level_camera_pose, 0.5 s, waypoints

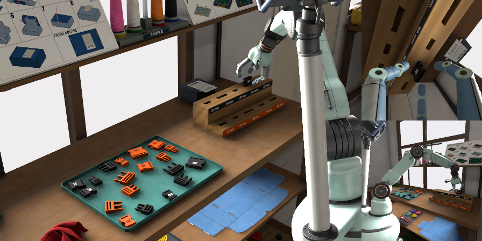R 279 724 1808, -32 89 32, -62 -45 64, 61, tips 0 -38 147, 33 19 147, -33 19 147. Base. Camera 879, 0 46 89, 100 1 0
R570681702468589532438455564061t500500500i500500500m500500500 B500500500

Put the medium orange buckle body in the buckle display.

R540683667469590531436456563054t500502500i498498500m502498500
